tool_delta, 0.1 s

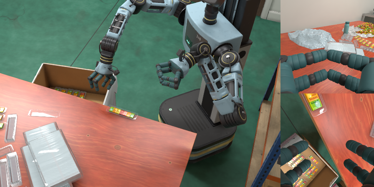R -180 1261 1136, -23 85 -48, -63 -50 -59, 57, tips 19 -37 119, 19 37 119, -19 37 119, -19 -37 119. L 83 986 925, -76 17 -62, -63 0 77, 0, tips 19 6 109, 19 -7 109, -19 -6 109, -19 7 108. Camera 2084, 1 75 66, 100 -1 0

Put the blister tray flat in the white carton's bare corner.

R548492511513498480499t500500500i500500500m500500500r500500500 L500500500500500500501t500499499i500502499m500501499r500499499
